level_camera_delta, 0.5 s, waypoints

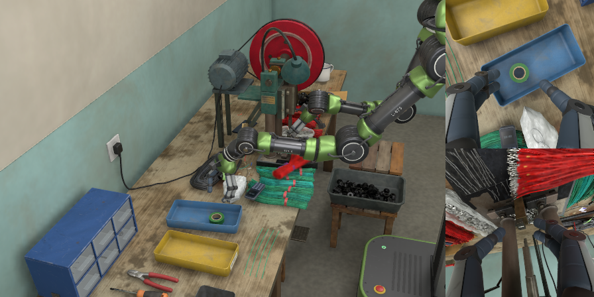R 248 991 1749, -50 83 25, -52 -6 -85, 46, tips 0 -33 146, 12 31 147, -12 31 147. L -80 1001 1341, -28 92 -28, -71 0 70, 65, tips 0 42 145, 12 -40 147, -12 -41 147. Camera 1085, -3 52 85, 100 6 0

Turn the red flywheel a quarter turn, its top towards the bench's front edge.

R573453542514501502528t500486500i500514500m500514500 L500500500500500500501t500500500i500500500
